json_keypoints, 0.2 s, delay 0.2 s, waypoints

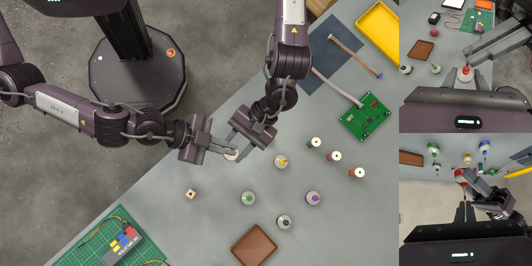R 536 364 229, 27 88 -40, -95 30 0, 4. L 537 374 163, 54 -52 -66, -69 -73 0, 41. Camera 607 281 994, -15 1 -99, 8 100 0
{"right": {"points": [503.2, 258.8, 277.2, 547.4, 360.3, 229.4, 524.9, 367.4, 229.5]}, "left": {"points": [471.7, 435.9, 242.0, 515.9, 351.8, 162.7, 557.6, 395.7, 162.4]}}

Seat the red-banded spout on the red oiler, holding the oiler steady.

{"right": {"points": [503.8, 259.6, 267.9, 546.0, 361.3, 219.3, 527.0, 367.3, 219.4]}, "left": {"points": [471.4, 435.9, 244.4, 529.7, 366.1, 165.3, 544.3, 381.6, 165.3]}}
